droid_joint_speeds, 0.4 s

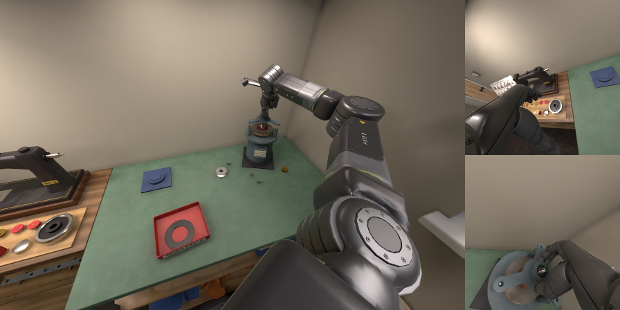R joints 105 76 -99 69 -119 74 -123, 472 -679 284, 0 0 -100, 48 -87 0, 34, tips 14 21 124, 24 70 125, 6 71 125, -10 43 56, -22 42 51. L joints 111 38 -85 95 -103 86 -123, 531 146 418, 0 0 -100, -100 0 0, 96, tips 15 12 123, 21 -106 124, 4 -106 125, -13 -107 122, -28 -104 102. Torso joints 349. Base. Head -44 40. Camera 58 -62 650, 54 -53 -65, -69 -72 1

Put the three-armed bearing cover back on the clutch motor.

[0.09, 0.00, -0.22, 0.01, 0.05, -0.09, 0.06, 0.80, 0.000, 0.000, 0.000, 0.000, 0.000, 0.000, 0.000, 0.000, 0.000, 0.000, 0.000, 0.000, 0.000, 0.000, 0.000, 0.00, 0.00, 0.00, 0.00, 0.00, 0.00, 0.00, 0.00, 0.000, 0.000, 0.000, 0.000, 0.000, 0.000, 0.000, 0.000, 0.000, 0.000, 0.000, 0.000, 0.000, 0.000, 0.000, 0.002, 0.000, 0.000, 0.000, 0.00, 0.00]
